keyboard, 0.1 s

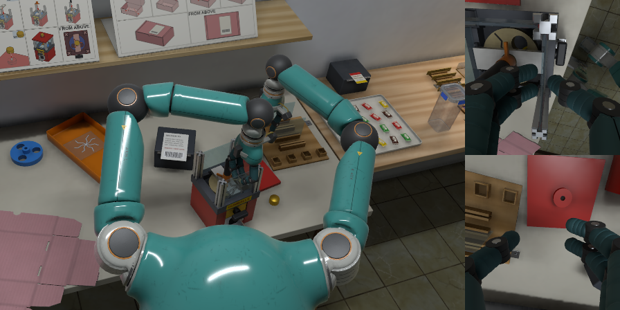R 233 1153 1265, -1 100 0, -78 -1 -62, 47, tips 0 -33 145, 12 32 147, -12 32 147. L 155 1105 1029, -4 100 7, 54 8 -84, 9, tips 0 14 146, 12 -13 147, -12 -12 147. Base. Camera 1318, 8 70 70, 99 -12 0

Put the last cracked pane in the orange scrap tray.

R> x1 L> x9 thumb 0 -2 0 index 0 1 0 middle 0 2 0
